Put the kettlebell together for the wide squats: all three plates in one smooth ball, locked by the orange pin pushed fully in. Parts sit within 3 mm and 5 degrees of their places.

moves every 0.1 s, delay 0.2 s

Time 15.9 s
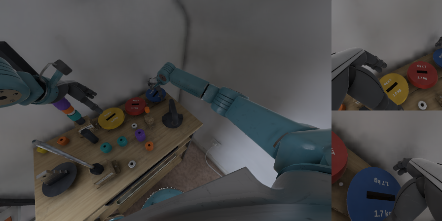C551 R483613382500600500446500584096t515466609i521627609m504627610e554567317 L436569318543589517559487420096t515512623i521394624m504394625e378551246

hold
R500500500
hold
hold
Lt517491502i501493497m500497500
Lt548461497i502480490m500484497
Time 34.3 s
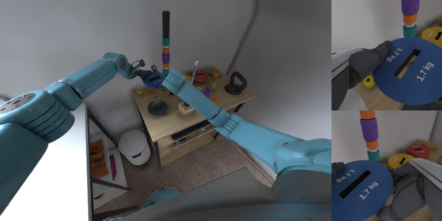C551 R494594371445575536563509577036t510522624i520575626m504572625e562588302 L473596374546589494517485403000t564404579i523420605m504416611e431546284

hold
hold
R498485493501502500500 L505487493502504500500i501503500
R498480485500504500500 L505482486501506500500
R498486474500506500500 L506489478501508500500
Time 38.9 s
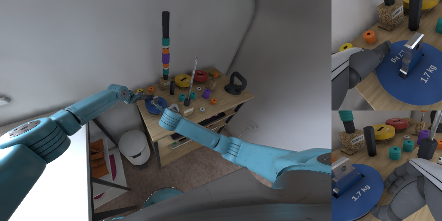C551 R497621347452578541574512566038t516521624i521574625m504573625e566601284 L472625358544588482500480402000t564404579i523421605m505416611e421562278

R505493495t500498500m500501500 L496492503
R504484498e502497506 L497485501
R502477499e499495510 L498477500i500499501
R501472499e496495511 L500472499
R501469499e493495511 L501470499
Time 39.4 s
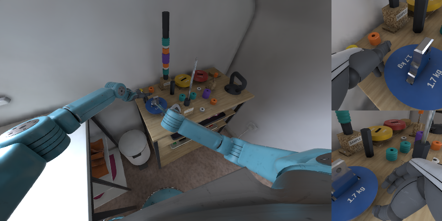C551 R500617346452578541574512566039t515520624i521574625m504574625e568600285 L469621360544588483501480402000t564404579i523420604m505416611e420559278

R500472499e493494511 L500473499
R500483500 L500483500
hold
hold
L500499500
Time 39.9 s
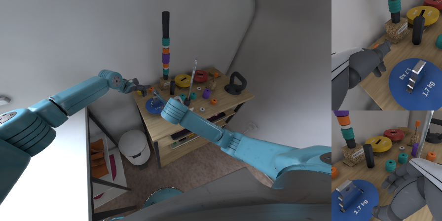C551 R500605345452578541574512566039t515520624i521574625m504574625e566598290 L469609360544588483501480402000t564404579i523419605m505416611e416554279

hold
L500495500
L500491500
hold
L499498500
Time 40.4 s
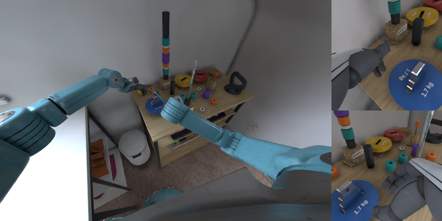C551 R500605345452578541574512566039t515520624i521574625m504574625e566598290 L469607359544588482501480402000t564404579i523419605m505416611e416554279

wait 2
Ri500501500
Rt515508501i500511500m500505501
Rt540526493i502532496m500522503
Rt550546478i504551486m500555495
Rt536560462i505553475m500567479
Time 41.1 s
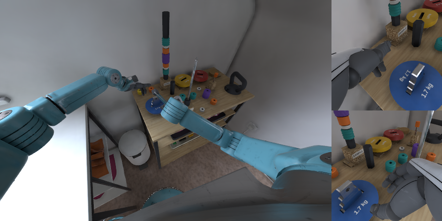C551 R500605345452578541574512566041t525523625i521581626m504577626e566598290 L469606360544588482501480402000t564404579i523419605m505416611e416553279

Rt502561455i503532481m501551475
Rt490539469i501513489
Rt487517488i500506494m500504496
Rt493505498i500496502m500495504
Rt498500502i498473512m500478513
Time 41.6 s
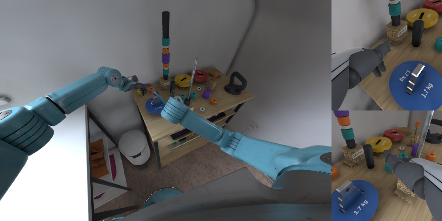C551 R500605345452578541574512566030t563600576i526638602m505651605e566598290 L469606359544588482501480402000t564404579i523419605m505416611e416553279

Rt503496503i497452509m500456512
Rt502496503i498455500m500451501
Rt504496501i499471492m500462493
Rt504497500i500487494m500479493
Rt503498501
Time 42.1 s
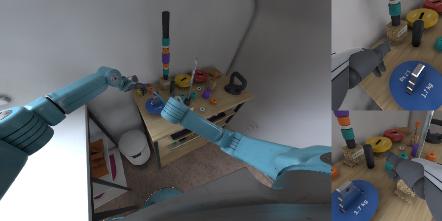C551 R500605345452578541574512566000t561598578i523589609m504598616e566598290 L469606359544588482501480402000t564404579i523419605m505416611e416553279

hold
hold
Lt508509506i500498507m500499502
Lt512537524i499490516m500495506
Lt495568540i498481518m500490509
Lt457587537i498478510m500483511
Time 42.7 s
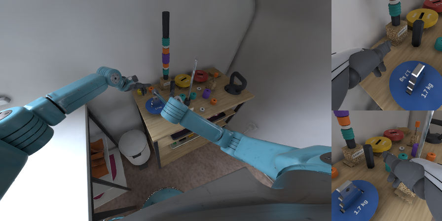C551 R500605345452578541574512566000t564596579i523581605m504584611e566598290 L469606359544588482501480402000t566406581i523418607m505416611e416553279

Lt446571521i499488503m500484508
Lt458538505
Lt482520497
Lt490509497
R500497501500499500500 L501500498500499499500t494499500i500502501m500503500
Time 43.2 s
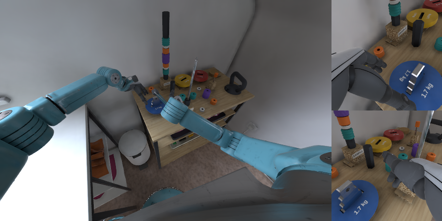C551 R500605345452578541574512566000t564596579i523581605m504584611e566598290 L469606359544588482501480402094t526503626i521394624m504395625e416553279

R496486505500494499500 L505500485501496496500t496489501i500508501m500509500e480500492
R492473509500489498500 L509501470503493493500t498485501i500512501m500512500
R489464512500485498500 L511501459504491491500t499489500i500509500m500512500
R488460514500483498500 L514502454504490489500t500491499i500506498m500512500
R489460514501482498500e497477525 L516501453505489489500t500489500i500507499m500512500
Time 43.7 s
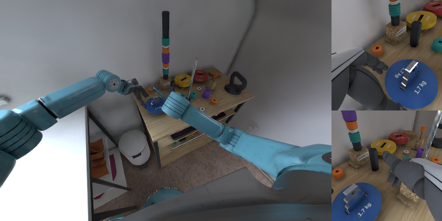C551 R498599347450578536569511572000t564596579i523581605m504584611e565595293 L471606353550586487505482402082t516500625i521403627m504402625e408553275

R489460514501482498500e498476524 L516502453505489489500t500487500i500511500m500512500
R488460514501482498500e496475523 L515501454505489488500t500488500i500512500m500512500
R487459514501482498500 L515502453506489489500t500492500i500512500m500507500
R488459514501483498500 L516502453507489490500t500498500i500505500m500505500
R488458514502484499500 L516501453507489491500t500498500i500505500m500503500
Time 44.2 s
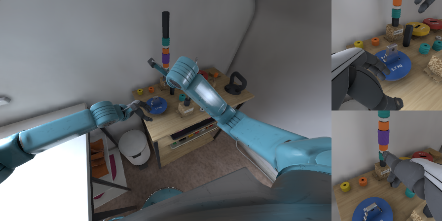C551 R492578354444580520542507590000t564596579i523581605m504584611e562584306 L479607329566575506522488403048t515483625i521419626m505421625e394565259

R489462513502486499500 L515501457506491492500i500502500m500501500
R490468511501489499500 L513501464505493494500i500502500m500501500e507526474
R494481507 L508501479503496496500i500501500e504514486
L503500493t500498500i500502500m500502500e501505495
R500500501500500501500 Lt500499500i500501500m500501500
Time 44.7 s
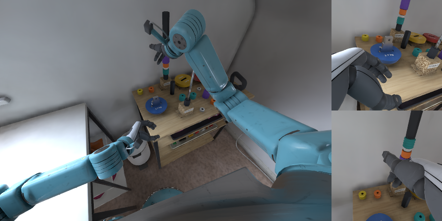C551 R485556361443582505515504599000t564596579i523581605m504584611e556569317 L488607306574562528539495408037t515479625i521427625m505427625e396586241

hold
Lt500501500
hold
hold
B499498501
B499494504
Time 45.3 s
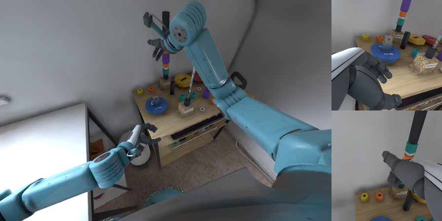C551 R485555361442582505515504599000t564596579i523581605m504584611e556569317 L488607305574561528539495408036t515479625i521428625m505428625e396586241

B500487507
B500480511
B499473515
B499467518
B499461521
